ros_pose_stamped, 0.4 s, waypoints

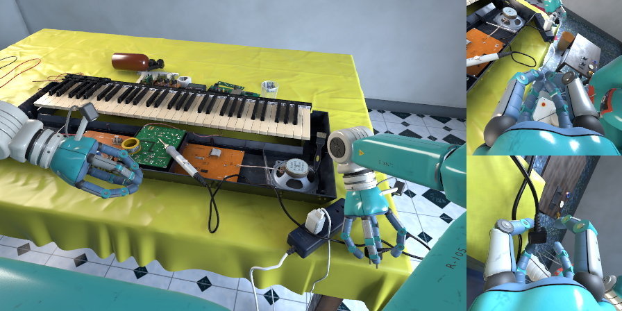R 393 -420 41, -63 -34 -70, -77 37 52, 48, tips 0 -30 123, 30 0 123, 0 30 123, -31 0 123. L 361 38 178, 15 -85 -50, -34 -52 79, 8, tips 0 11 123, 10 0 123, 0 -10 123, -10 0 123. Camera 36 -194 559, 74 13 -66, 18 -98 2
right_pose: {position: {x: 0.3933, y: -0.4200, z: 0.0410}, orientation: {x: 0.559, y: -0.732, z: -0.059, w: 0.385}}
right_gripper: {position: 0.0475}
right_thumb: {thumb_x: 0.0000, thumb_y: -0.0305, thumb_z: 0.1231}
right_index: {index_x: 0.0302, index_y: 0.0000, index_z: 0.1228}
right_middle: {middle_x: 0.0000, middle_y: 0.0304, middle_z: 0.1228}
right_ring: {ring_x: -0.0310, ring_y: 0.0000, ring_z: 0.1234}
left_pose: {position: {x: 0.3611, y: 0.0382, z: 0.1780}, orientation: {x: 0.858, y: -0.114, z: 0.150, w: 0.477}}
left_gripper: {position: 0.0076}
left_thumb: {thumb_x: 0.0000, thumb_y: 0.0108, thumb_z: 0.1233}
left_index: {index_x: 0.0104, index_y: 0.0000, index_z: 0.1233}
left_middle: {middle_x: 0.0000, middle_y: -0.0102, middle_z: 0.1233}
left_ring: {ring_x: -0.0105, ring_y: 0.0000, ring_z: 0.1234}

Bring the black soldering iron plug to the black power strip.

right_pose: {position: {x: 0.3962, y: -0.4221, z: 0.0424}, orientation: {x: 0.518, y: -0.738, z: -0.154, w: 0.404}}
right_gripper: {position: 0.0472}
right_thumb: {thumb_x: 0.0000, thumb_y: -0.0302, thumb_z: 0.1230}
right_index: {index_x: 0.0299, index_y: 0.0000, index_z: 0.1227}
right_middle: {middle_x: 0.0000, middle_y: 0.0301, middle_z: 0.1231}
left_pose: {position: {x: 0.3612, y: 0.0383, z: 0.1779}, orientation: {x: 0.858, y: -0.114, z: 0.150, w: 0.477}}
left_gripper: {position: 0.0074}
left_thumb: {thumb_x: 0.0000, thumb_y: 0.0114, thumb_z: 0.1230}
left_index: {index_x: 0.0098, index_y: 0.0000, index_z: 0.1230}
left_middle: {middle_x: 0.0000, middle_y: -0.0105, middle_z: 0.1234}
left_ring: {ring_x: -0.0098, ring_y: 0.0000, ring_z: 0.1230}
